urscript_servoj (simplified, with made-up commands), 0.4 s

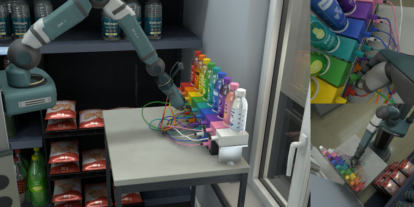R joints 14 47 102 1 114, 677 -132 110, 73 38 -57, -15 -72 -68, 2, tips 16 34 124, 16 58 126, 6 45 62. Torso joints 733. Base. Camera -174 -1384 752, 45 80 -39, 87 -48 1
servoj([0.2495, 0.8138, 1.7818, 0.0140, 1.9823])
rq_move(249)
set_thumb([0.016, 0.034, 0.124])
set_index([0.016, 0.058, 0.126])
set_middle([0.006, 0.045, 0.062])
set_torso([0.733])
set_base([0.000, 0.000, 0.0000])

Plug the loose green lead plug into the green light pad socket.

servoj([0.2535, 0.8344, 1.7424, 0.0228, 1.9321])
rq_move(255)
set_thumb([0.017, 0.043, 0.121])
set_index([0.017, 0.048, 0.123])
set_base([0.000, 0.000, 0.0004])
